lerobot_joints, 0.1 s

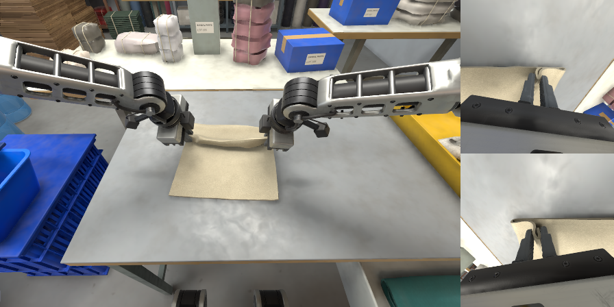R joints 94 34 -111 104 -117 59 -7, 512 -107 772, 43 9 -90, -90 6 -43, 15. L joints 104 32 -124 101 -108 45 -17, 526 119 773, 41 -15 -90, 90 -6 43, 12. Torso joints 290. Base. Head 0 49. Camera 118 0 1161, 66 0 -75, 0 -100 0
{"right_j1.pos": 93.6, "right_j2.pos": 33.9, "right_j3.pos": -110.7, "right_j4.pos": 103.6, "right_j5.pos": -117.3, "right_j6.pos": 59.3, "right_j7.pos": -7.2, "right_grip.pos": 13, "left_j1.pos": 103.7, "left_j2.pos": 32.4, "left_j3.pos": -124.4, "left_j4.pos": 100.6, "left_j5.pos": -107.7, "left_j6.pos": 44.8, "left_j7.pos": -17.2, "left_grip.pos": 11, "t1.pos": 290.4, "forward.pos": 0.0, "left.pos": 0.0, "turn_left.pos": 0.0, "pan.pos": 0.0, "tilt.pos": 48.7}

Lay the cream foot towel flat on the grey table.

{"right_j1.pos": 93.8, "right_j2.pos": 33.9, "right_j3.pos": -109.8, "right_j4.pos": 102.7, "right_j5.pos": -110.6, "right_j6.pos": 60.3, "right_j7.pos": -10.9, "right_grip.pos": 13, "left_j1.pos": 104.9, "left_j2.pos": 31.4, "left_j3.pos": -125.0, "left_j4.pos": 99.1, "left_j5.pos": -99.0, "left_j6.pos": 46.0, "left_j7.pos": -22.6, "left_grip.pos": 17, "t1.pos": 290.2, "forward.pos": -0.2, "left.pos": 0.0, "turn_left.pos": 0.0, "pan.pos": 0.0, "tilt.pos": 48.6}
